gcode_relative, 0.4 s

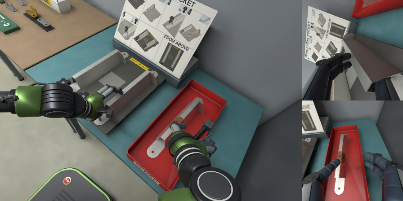R 493 -333 133, 74 -6 -67, -8 -100 0, 60, tips 0 -39 146, 12 38 146, -12 38 147. L 507 -28 55, 94 -8 -34, -35 -23 -91, 5, tips 0 12 143, 12 -12 144, -12 -9 144. Base. Camera 237 -289 568, 52 23 -82, 55 -83 12

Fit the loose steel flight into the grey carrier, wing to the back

T1 G91 G1 X0.0 Y0.0 Z0.0 A0.0 B0.0 C0.0 S60.0
T2 G91 G1 X-54.1 Y5.4 Z5.8 A1.1 B11.3 C0.1 S32.6
T2 M100 (thumb) 0.0 12.4 3.6
T2 M100 (index) 0.0 -2.8 0.9
T2 M100 (middle) 0.0 -3.1 1.5
